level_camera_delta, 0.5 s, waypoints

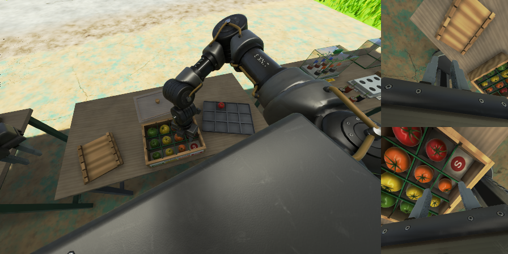R -25 579 285, 0 100 0, 88 0 -48, 54. L -517 403 126, 0 100 0, 63 0 78, 26. Base. Head -28 59. Camera 710, 0 86 51, 100 0 0

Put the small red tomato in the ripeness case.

R627494655500500500505 L501500501500500500500 B500500500
